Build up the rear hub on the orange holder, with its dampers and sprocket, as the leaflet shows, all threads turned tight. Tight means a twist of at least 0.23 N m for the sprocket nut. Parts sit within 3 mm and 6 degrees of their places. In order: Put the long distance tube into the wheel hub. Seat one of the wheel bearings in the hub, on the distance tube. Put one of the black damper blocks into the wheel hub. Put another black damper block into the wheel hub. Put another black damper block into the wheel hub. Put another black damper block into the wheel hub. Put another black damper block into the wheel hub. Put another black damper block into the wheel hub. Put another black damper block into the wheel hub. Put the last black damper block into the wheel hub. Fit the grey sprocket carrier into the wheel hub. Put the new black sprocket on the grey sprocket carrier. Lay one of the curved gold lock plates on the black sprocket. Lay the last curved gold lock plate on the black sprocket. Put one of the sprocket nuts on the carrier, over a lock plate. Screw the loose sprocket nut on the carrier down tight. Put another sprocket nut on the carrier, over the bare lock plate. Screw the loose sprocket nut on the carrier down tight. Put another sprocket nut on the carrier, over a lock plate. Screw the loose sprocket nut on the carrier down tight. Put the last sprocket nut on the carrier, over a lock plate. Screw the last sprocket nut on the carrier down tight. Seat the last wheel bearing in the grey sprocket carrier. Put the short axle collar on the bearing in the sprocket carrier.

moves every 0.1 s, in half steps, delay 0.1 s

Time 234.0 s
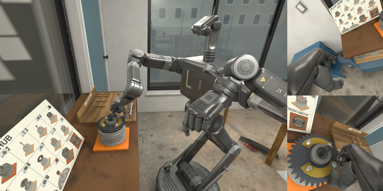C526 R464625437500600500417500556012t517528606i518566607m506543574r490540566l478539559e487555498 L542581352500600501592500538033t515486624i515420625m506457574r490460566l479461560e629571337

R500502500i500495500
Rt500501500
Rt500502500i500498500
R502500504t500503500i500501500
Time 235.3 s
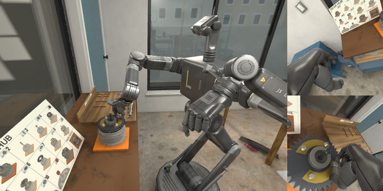C526 R465626436500600501438500579004t518534607i518561608m507544568r490540560l479540555e489559491 L542581351500600501592500538033t515486624i515420625m506457574r490460566l479461560e629571337

R502500504498530501500m500500497r500501497l500501498
R502500504498530501500
R503500505499530498500e506506481
R504500504499530498500m500501498r499501499l500501498e509496478
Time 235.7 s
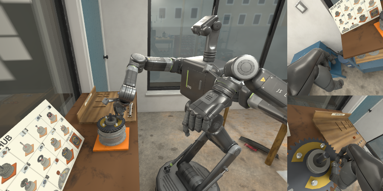C526 R465626436500600500456500590004t518534607i518561608m507544565r490541557l479541552e490561488 L542581352500600501592500538033t515486624i515420625m506457574r490460566l479461560e629571337

R504500504500530500500
R504500503500528500500e511496481
R504500504500518500500m500501499r500502499
R503500505
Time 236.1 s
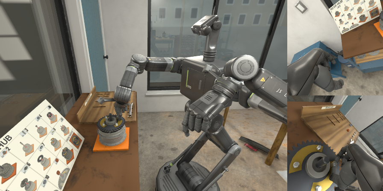C526 R465626436500600500474500597004t518534607i518561608m507545563r490542557l478542551e491560484 L542581352500600501592500538033t515486624i515420625m506457574r490460566l479461560e629571337

hold
hold
R502498504
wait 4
R502498504
hold
hold
Rt503519488i504479487
Rt501506497i501493497
R503500505t500499500i500501500
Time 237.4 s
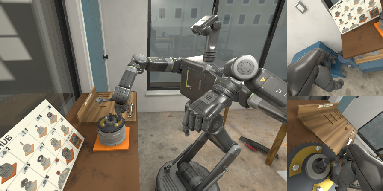C526 R465626436500600500476500597005t517534607i518561608m506545563r490543556l478542551e492560484 L542581352500600501592500538033t515486624i515420625m506457574r490460566l479461560e629571337

Rt500499500i500502500
Rt500498500i500503500
Rt500498501i500503500
Rt499494501i499507500m500499502r500499502l500499501
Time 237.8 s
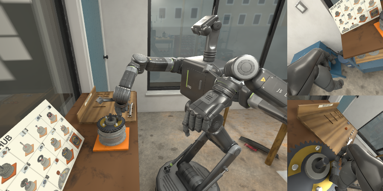C526 R465626436500600500476500597009t518531607i519563608m506545563r490543556l478542551e491560484 L542581352500600501592500538033t515486624i515420625m506457574r490460566l479461560e629571337

Rt499493501m500498506r500497503l500498504
R501498502t499492501i498506500m500498507r500497504l501498506
Rt500495499m500499507r500499506l500500504
Ri500499500m500500505r500500505l500500502
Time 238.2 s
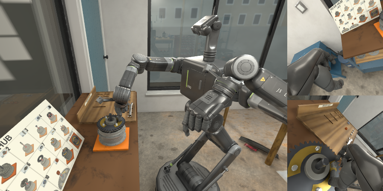C526 R465626436500600500476500597019t517523607i517571608m506543570r490540561l478540556e491560484 L542581352500600501592500538033t515486624i515420625m506457574r490460566l479461560e629571337

Rt500500499m500501504r500499503l500500502
Rt500502500r500500502
Rt500503500r500500502
R502496504500496500500l501500501
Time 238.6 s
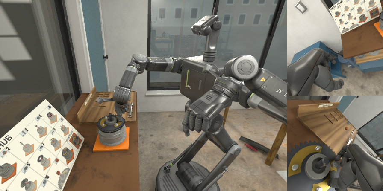C526 R465626436500600500476500597017t517524607i517569608m506544574r490540565l478540558e491560484 L542581352500600501592500538033t515486624i515420625m506457574r490460566l479461560e629571337

R500492504500478500500
R499488503500458500500l500500501
R499486503500442500500
R499486503500434500500l500499501
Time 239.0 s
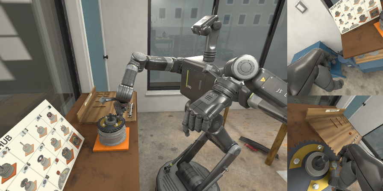C526 R465624436500600500453500588016t517526606i517569608m506544574r490540566l478540559e490557488 L542581352500600501592500538033t515486624i515420625m506457574r490460566l479461560e629571337

R498488505498430501500e491466545
R497490504498428501500e492466551
R499498503500428500500e492476547
R499506503500430500500
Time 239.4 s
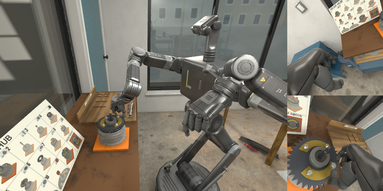C526 R464623436500600500416500555016t517526606i517569608m506544574r490540566l478539559e488551498 L542581352500600501592500538033t515486624i515420625m506457574r490460566l479461560e629571337

R499510503499436498500
R500510504499448498500
R499504503498470501500
hold
